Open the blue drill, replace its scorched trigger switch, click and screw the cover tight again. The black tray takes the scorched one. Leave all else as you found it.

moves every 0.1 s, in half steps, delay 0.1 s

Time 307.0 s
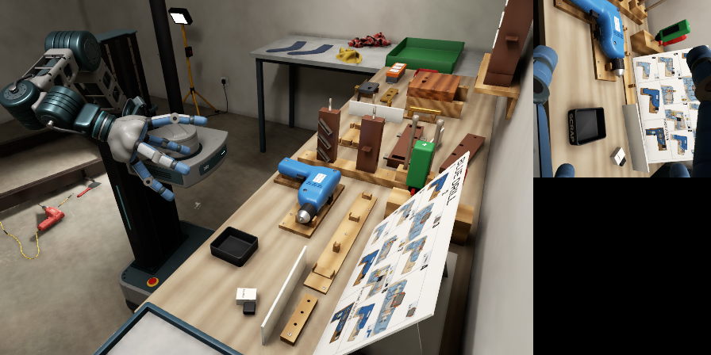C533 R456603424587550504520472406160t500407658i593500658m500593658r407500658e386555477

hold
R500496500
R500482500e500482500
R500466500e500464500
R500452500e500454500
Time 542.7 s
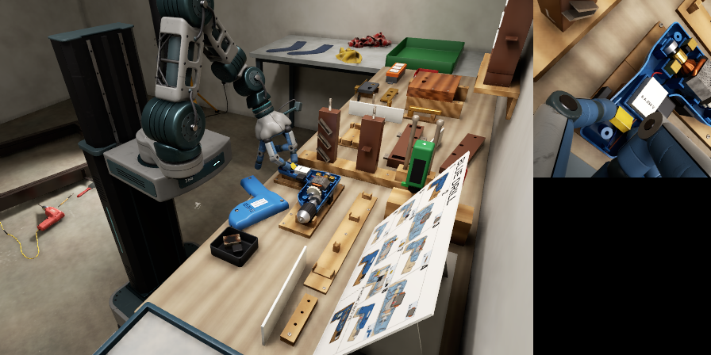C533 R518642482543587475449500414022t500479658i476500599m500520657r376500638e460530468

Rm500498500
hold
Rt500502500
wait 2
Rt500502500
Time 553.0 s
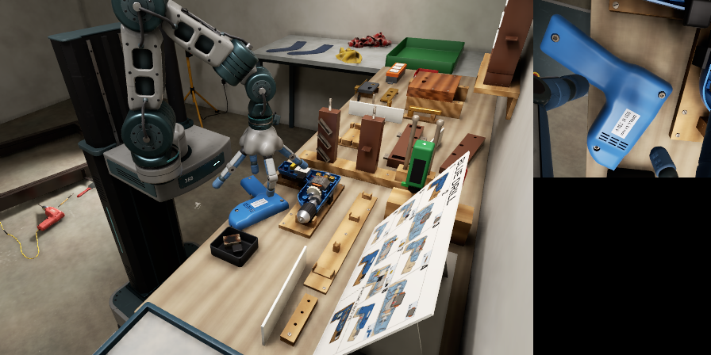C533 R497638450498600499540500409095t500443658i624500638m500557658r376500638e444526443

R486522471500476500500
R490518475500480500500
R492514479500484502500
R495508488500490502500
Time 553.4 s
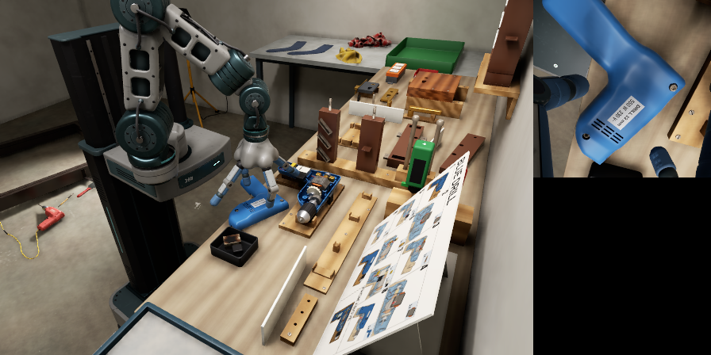C533 R494642444498600499555500417095t500443658i624500638m500557658r376500638e444526442

hold
hold
R500500502
hold
R500508500t500505500m500495500
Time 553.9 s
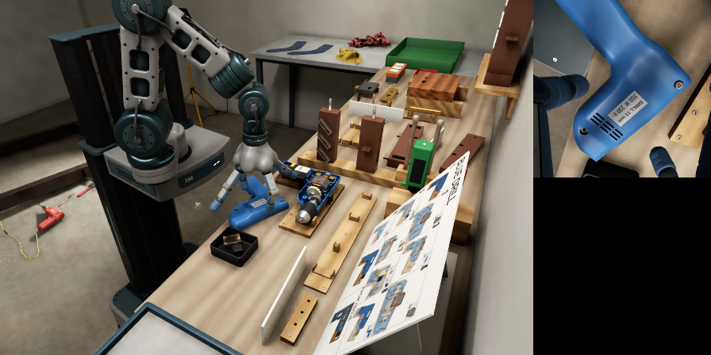C533 R494643443497600499558501418095t500443658i624500638m500557658r376500638e445526442

R500520500500500498500
R500532500t500505500m500495500e516514497
R500538500498498500500t500505500m500495500e522516500
R498536500t500505500m500495500e526514502
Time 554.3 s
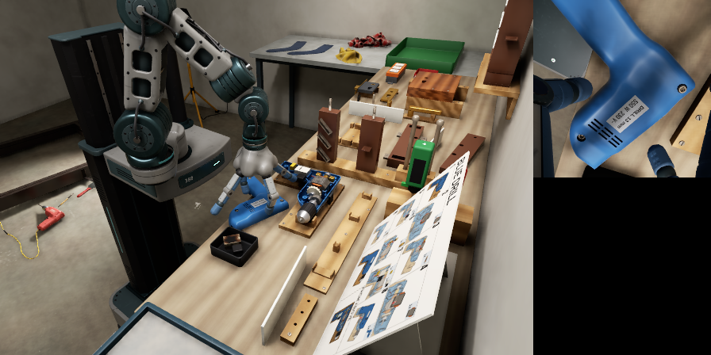C533 R494648443498600499558500418085t500448658i624500638m500553658r376500638e449529442

R502530502t500505500m500495500e522508502
R502518500t500505500m500495500e514506501
Rt500505500m500495500e504502498
R500502500t500505500m500495500
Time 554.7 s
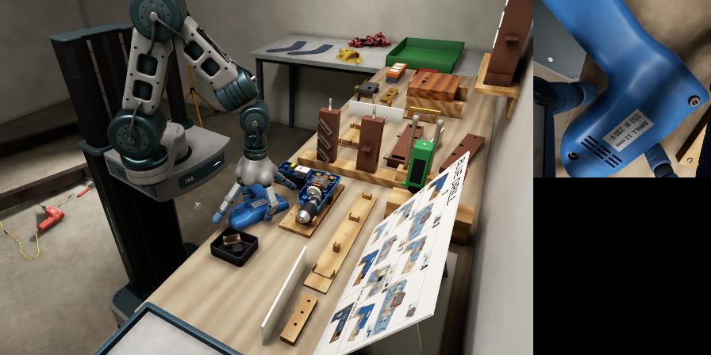C533 R494653443498600498558500419073t500455658i624500638m500547658r376500638e452530442

Rt500505500m500495500
R500500500t500508498m500488497
Rt500524491i497500503m500462485r503500503
R500496500t500538481i494500505m500444466r506500506
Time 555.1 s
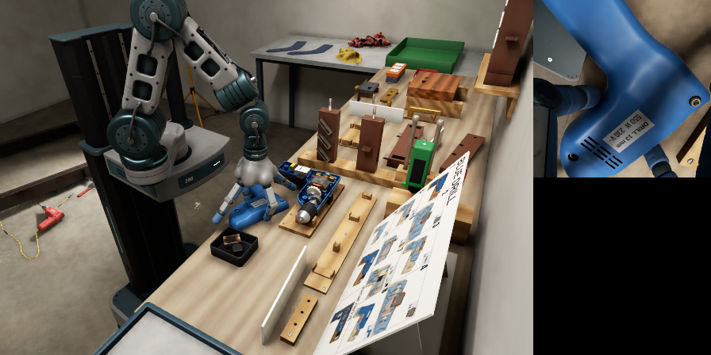C533 R494653443498600498558500419067t500458658i624500638m500544658r376500638e452530443

R500488500t500541477i493500506m500439459r507500506
R500476500t500541478i493500505m500438458r508500506
R500466500i493500505m500438457r507500506
R502452500i493500505m500438458r507500505
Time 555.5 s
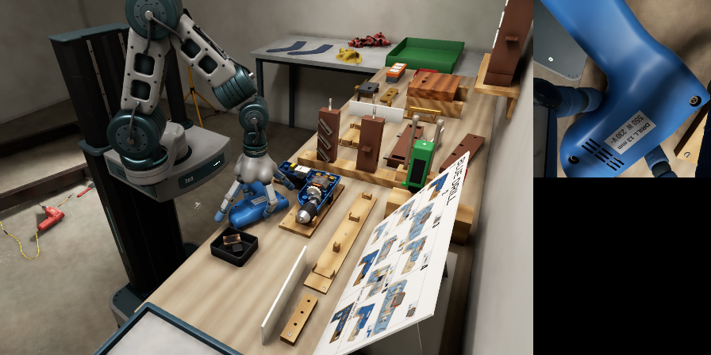C533 R494649443498600498558499419064t500461656i615500646m500544658r385500646e448529442

R504442502502498498500i493500505r507500505
R516436507502494498500i493500505r506500504
R535434517500486498500i493500504r505500503
R558440524500480498500i493500504r504500502
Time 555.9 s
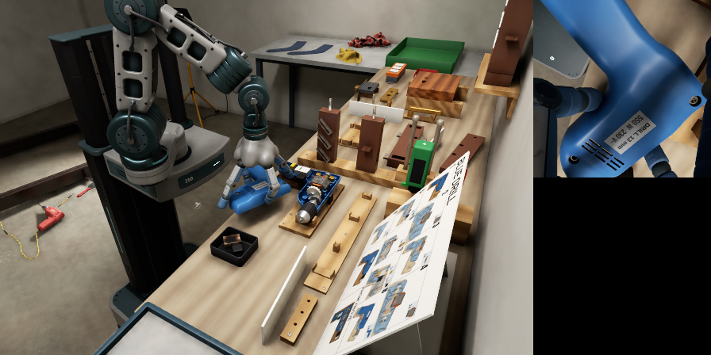C533 R497636444500600499562499422064t500461656i607500651m500544658r392500651e441526442

R574450528500478498500
R586466528500476498500t500539479i494500503r504500502
R596480527500474500500r505500503
R598498525500474502500
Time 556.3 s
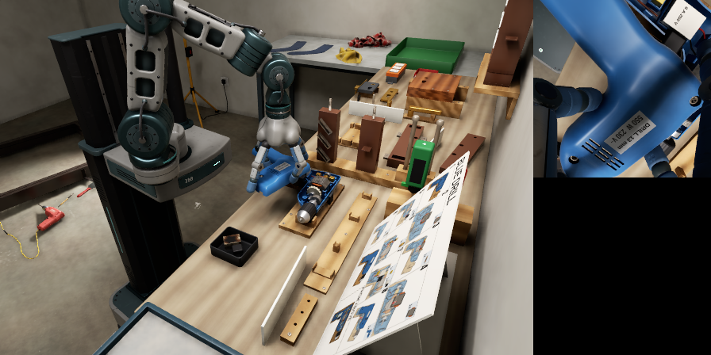C533 R512628449501600499574499432064t500461656i601500654m500544658r396500653e447527443

R599514523498476502500i497500501m500438457r504500502
R589524521498480500500
R573528515500482500500
R548522508500488500500
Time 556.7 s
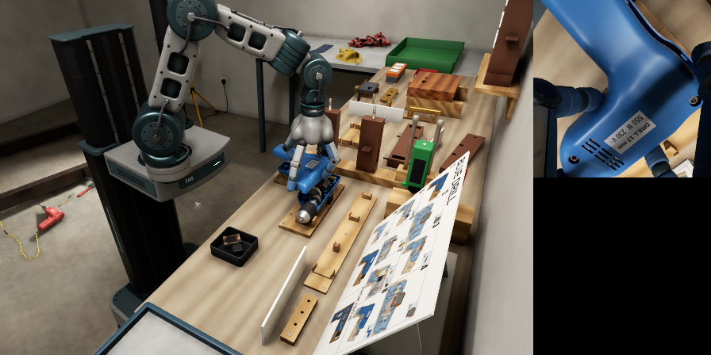C533 R533632454499600498585500447064t500461656i597500656m500544658r400500655e471533448

R522510502
R504502500r502500501
hold
hold
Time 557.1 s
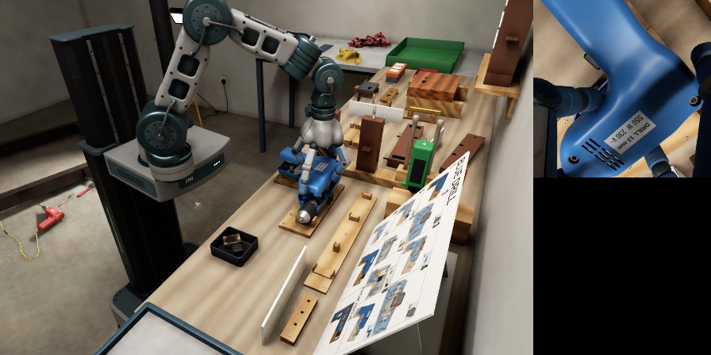C533 R536634455499600498586500448064t500461656i597500656m500544658r401500655e474534449

Rt500538483i508500496r492500496
Ri522500486r479500486
Ri523500485r478500485
Ri521500485m500439458r483500487
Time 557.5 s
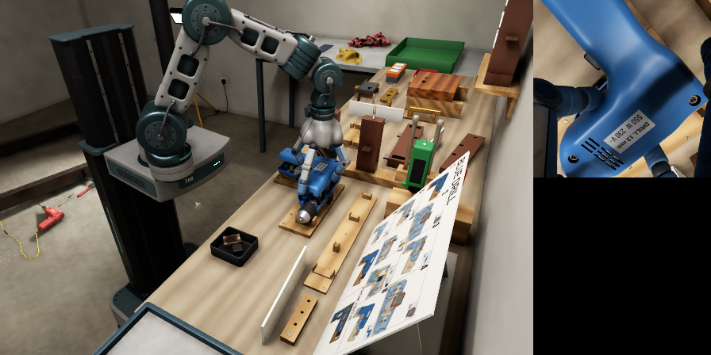C533 R536634455499600498586500448064t500460657i610500649m500543657r388500648e474534449

Rr490500491
Rr495500495
Rr498500498
hold
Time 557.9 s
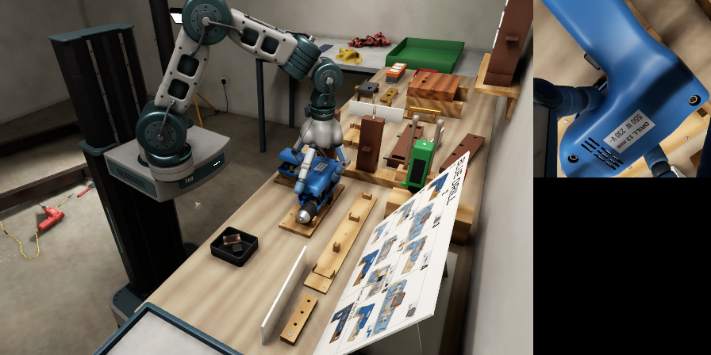C533 R536634455499600498586500448064t500460657i626500637m500543657r375500637e474534449

hold
R498504498504498498500
R496510498510496495500
R496518498
R498524500
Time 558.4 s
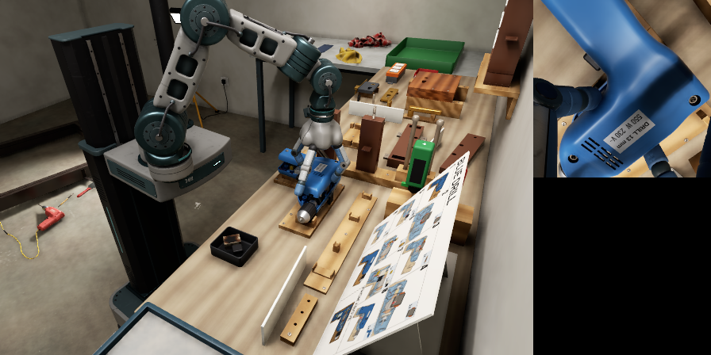C533 R536635454502600502586500450064t500460657i626500636m500543657r375500637e473534447

R502524502
R500520500
R498514498
R500510500
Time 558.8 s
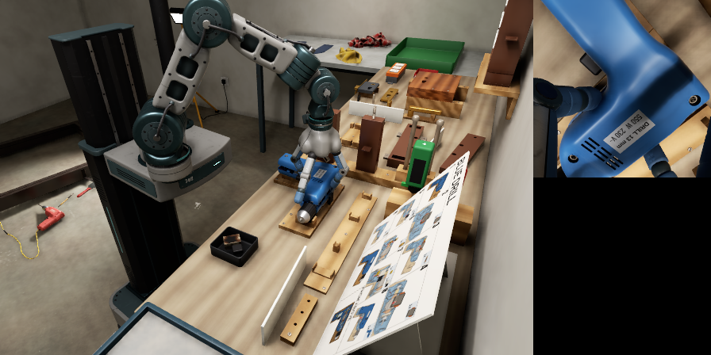C533 R536640454502600503587500450064t500460657i626500636m500543657r375500637e475535447

R500510502
R500510500
hold
hold
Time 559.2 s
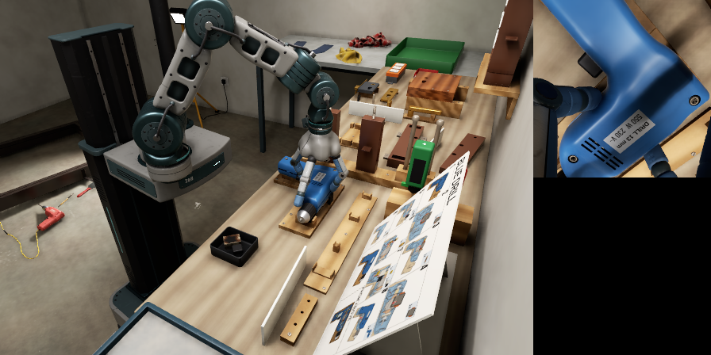C533 R536642454502600503587500450064t500460657i626500636m500543657r375500637e476536447

hold
R500502500
R500508500
R500512500
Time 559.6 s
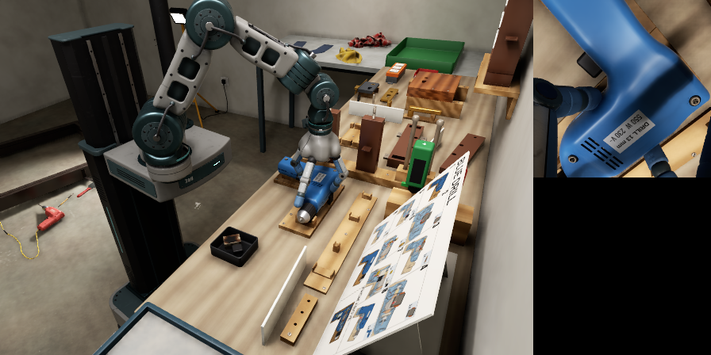C533 R536642454502600502587500450064t500460657i626500636m500543657r375500637e476536447

R498518500
R500524500
R498528500
R498530500
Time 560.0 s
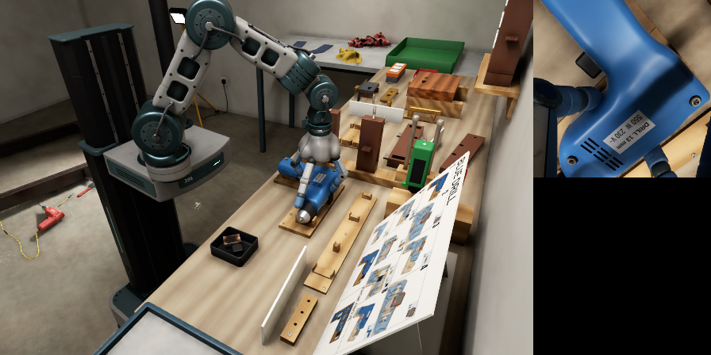C533 R536643454502600503586499450064t500459657i626500636m500543657r375500637e476536447

R500532502
hold
R500534502
hold
R498536502
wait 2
R498518502t500521493m500464485
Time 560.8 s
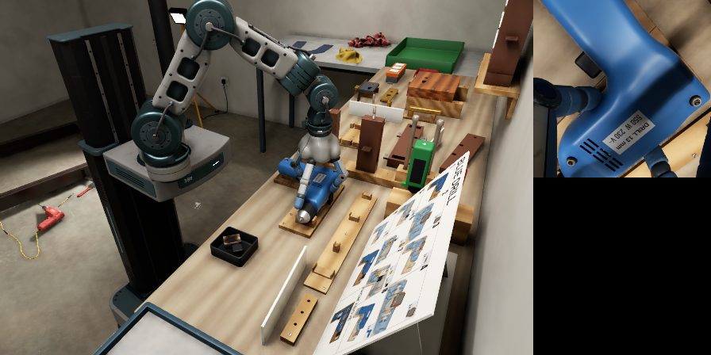C533 R536643454503600503586499450064t500459657i626500636m500543657r375500637e476536447

R498500502t500499500m500499500
R500486502500500500500t500498500m500502500
R498472502t500496500m500504500
R498454500t500489500m500509500
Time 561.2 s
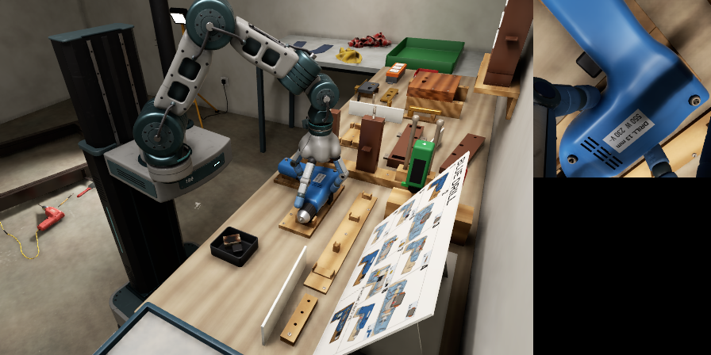C533 R536642454502600503586500450069t500457657i626500636m500545657r375500637e475536447

R500442500t500486500i499500501m500513500
R502430500m500510500r501500501
R500420500m500505500
R500410500t500498501i499500501
